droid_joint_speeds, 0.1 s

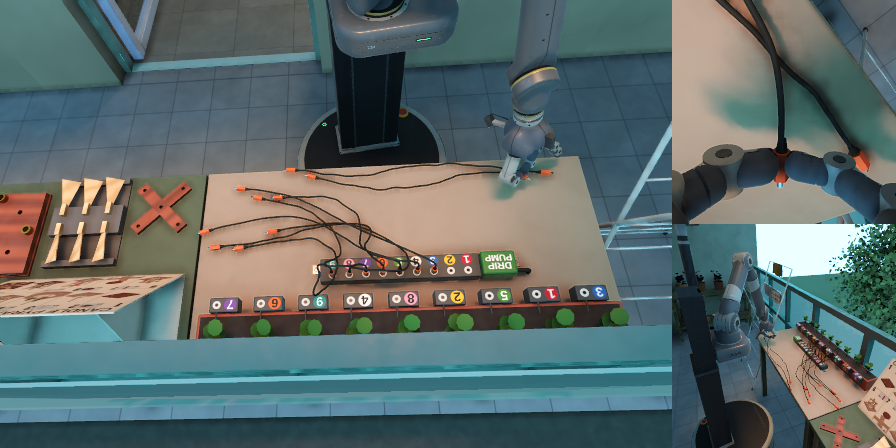R joints -47 37 -10 127 127 2 145, 458 296 45, 28 14 -95, -61 79 -6, 4, tips 0 -16 158, 30 113 166, 0 11 160, -30 111 168. Torso joints 741. Base. Camera 961 -172 1009, -42 0 -91, 13 99 -7

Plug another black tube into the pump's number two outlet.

[0.62, -0.10, 0.74, -0.26, 0.11, -1.00, -0.40, 1.00, 0.000, 0.015, -0.010, 0.000, -0.027, 0.014, 0.000, -0.030, -0.020, 0.000, 0.000, 0.000, 0.000, 0.000, 0.000, 0.00]
